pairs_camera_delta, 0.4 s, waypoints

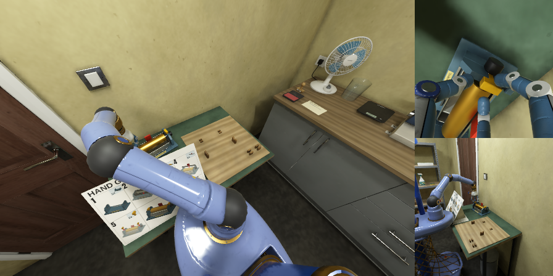R -405 62 765, -1 59 80, -65 -62 44, 33, tips 0 -24 146, 22 12 146, -21 12 147. Base. Camera 748, 0 -63 -77

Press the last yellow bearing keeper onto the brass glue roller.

position x=-1 y=-47 z=-57 grip=+1 thumb thumb_x=+0 thumb_y=+0 thumb_z=+0 index index_x=+0 index_y=+0 index_z=+0 middle middle_x=-1 middle_y=+0 middle_z=+0 | base forward=+0 left=+0 turn_left=+0.0
